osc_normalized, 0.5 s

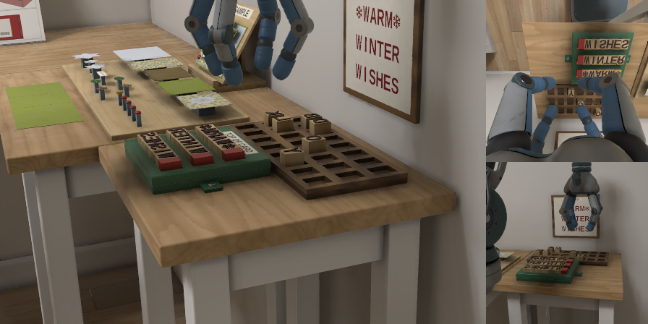R 524 -301 154, 0 0 -100, 76 65 0, 62, tips 0 -40 158, 40 0 158, 0 40 158, -40 0 157. Base. Camera 155 -1108 337, 38 86 -33, 91 -41 -4

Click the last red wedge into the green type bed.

[0.085, -0.031, 0.019, 0.000, 0.000, 0.000, 0.23, 0.000, 0.000, 0.000, 0.000, 0.000, 0.000, 0.000, 0.000, 0.000, 0.000, 0.000, 0.000, 0.000, 0.000, 0.000]
